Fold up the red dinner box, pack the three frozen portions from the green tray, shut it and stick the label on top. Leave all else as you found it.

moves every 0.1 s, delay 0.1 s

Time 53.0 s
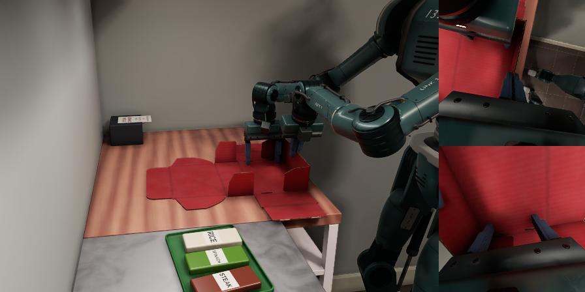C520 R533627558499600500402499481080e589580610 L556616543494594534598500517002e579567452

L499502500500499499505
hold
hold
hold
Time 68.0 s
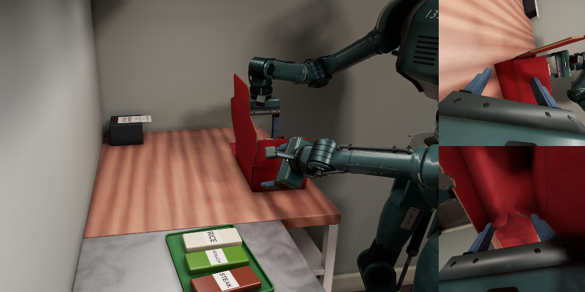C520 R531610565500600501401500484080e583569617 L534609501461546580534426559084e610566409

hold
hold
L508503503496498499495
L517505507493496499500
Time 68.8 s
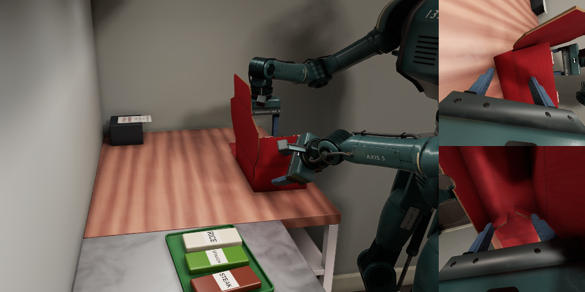C520 R531610565500600501401500483080e583569617 L541610505458556571529434569074e609562408

L495501511482489497495
L492502514479487496500
L490504515477486496495
L491504515477486497500
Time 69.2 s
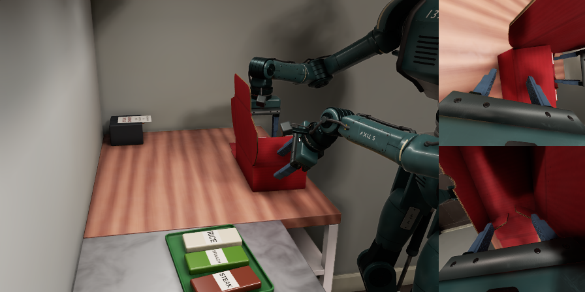C520 R531610565499600501401499484080e583569617 L540610509451573548515452587064e603569417

L492506514478486497495
L493511512478486496500
L495522506477487496500
L498529499477487496500e483503543
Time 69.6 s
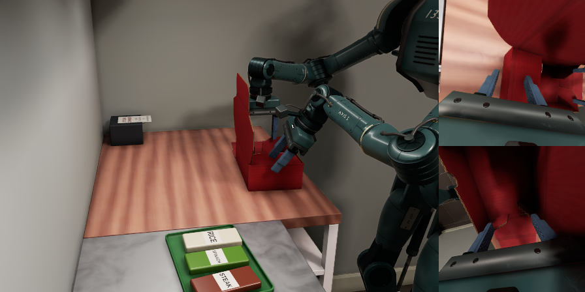C520 R531610565500600501401500484080e583569617 L537612514448585512495482598054e589573437

L503530493478487496500e488503539
L506524491480488496500
L505515494488493497500
L501506497
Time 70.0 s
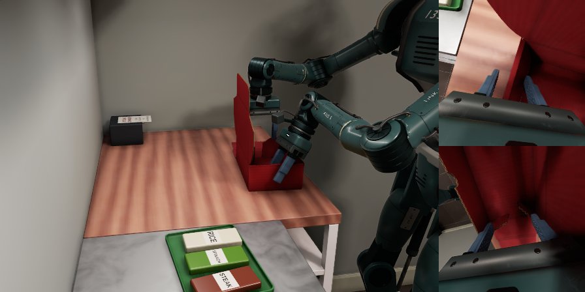C520 R531610565500600501401500484080e583569617 L538622513453585477477514596054e584575453

hold
hold
L499502495499500499460
L500502491499500500460
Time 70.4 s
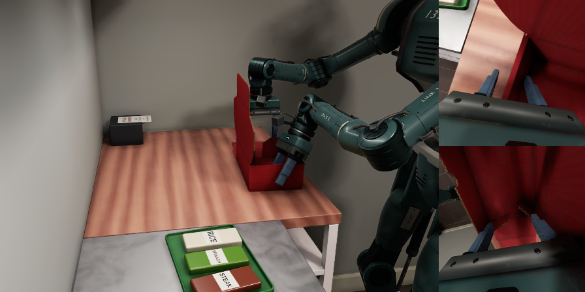C520 R531610565500600501401500484080e583569617 L539623512455585473475517595054e584575455

L500501490501501500460
L500501490502502500465
L500501493
hold
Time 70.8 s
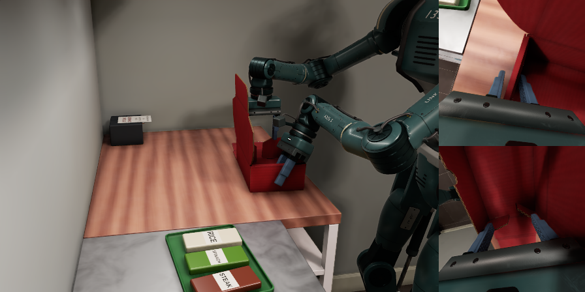C520 R531610564500600500402500482079e583570617 L539623510454585476477514596026e585575451

hold
hold
hold
L496508499500498499500
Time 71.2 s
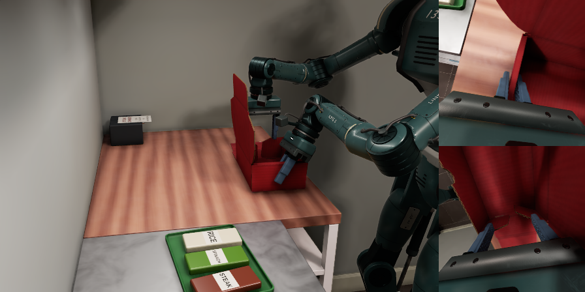C520 R531610564499600500402499482079e583569617 L540622510452585481480511597013e586575448

L496512504504501499500
L496515504504501499500
L498517501502500499500
L498520500
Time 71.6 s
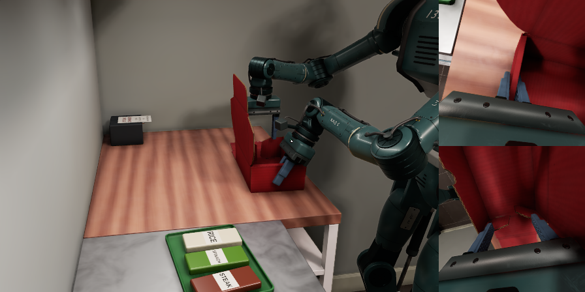C520 R531610565500600501401500483080e583569617 L539624511450586490484502599010e587576445

L499523499
L499523499
L499523498
L499522498498499499500
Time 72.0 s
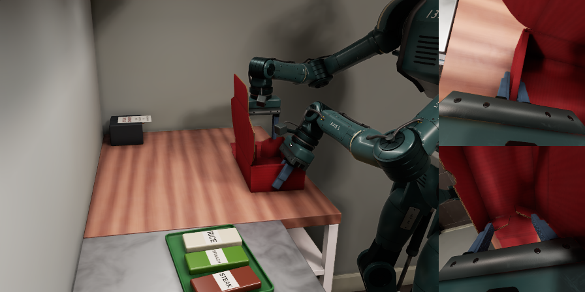C520 R531610565500600501401500483079e583569617 L539626512451586491484501599010e588577445

hold
L498521498
L498521498
hold
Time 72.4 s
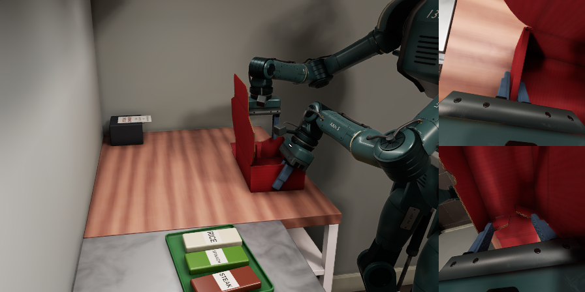C520 R531610565500600501401500484079e583569617 L539627512452587491485501599010e588577445

R501512501500500498505
R501510505 L498518499499499501500
R501508510500501497500 L498515499
R500504514 L498512500
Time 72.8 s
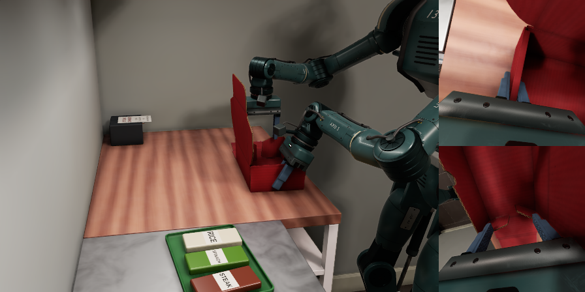C520 R531610565500600501401500483084e583569617 L539627512452587492485501599009e588577445

R500499517501503498500 L498510500499499501500e500500501
R502492521500508500500
R504487525499514502500e511489523
R506491532499521503500e517486531
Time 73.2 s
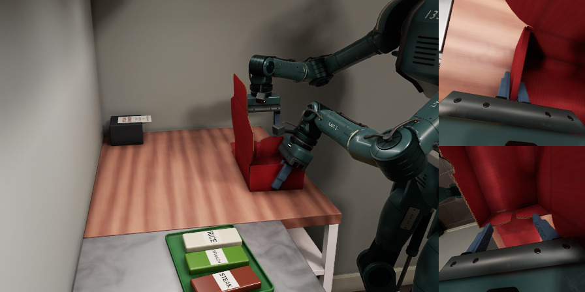C520 R532608572500600501401500489084e586568622 L539627513452587492485501599009e588577446

R505498538499525504500e523489531
R502503540499527504500e524494526 L499509498
R499506539499528503500
R495508537500528501500
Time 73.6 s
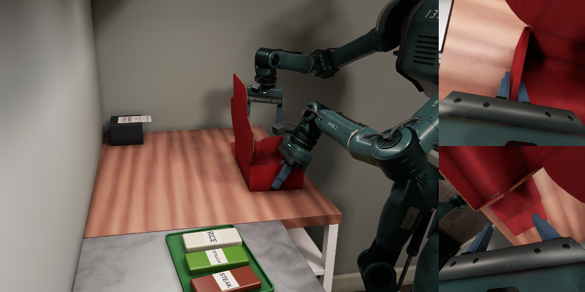C520 R534606587494600499403495523084e595564635 L539627513452587492485501599009e588576446

R491509536500528499500
R487511534500528498500
R485512533501527497500
R483512532501527496500
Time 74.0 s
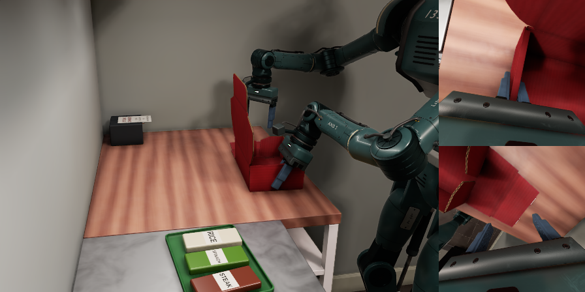C520 R531609602495600501420495560084e599563639 L539627513452587492485501599009e588576446

R483512531501527496500
R484513531501528496500
R484514530501527497500
R486523524501522498500
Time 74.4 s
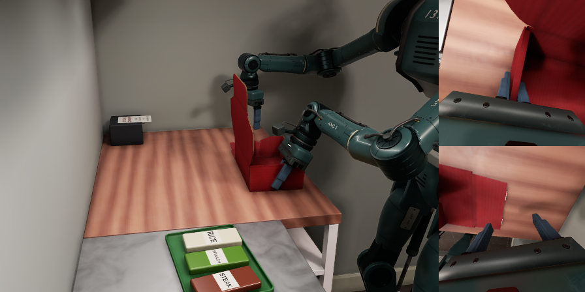C520 R524614616502600502450499587084e596564636 L539627513452587492485501599009e588576446

R491532516501516498500
R495531508500508499500
R498524502
R499514500
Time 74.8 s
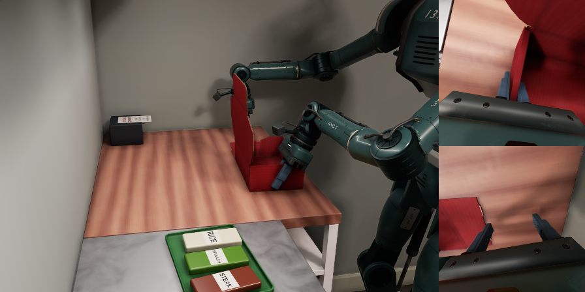C520 R520625623505600501473500596084e592566631 L539627513452587492485501599009e588576446

R500506499501500500500
hold
hold
R500504498
R500502496501501500500
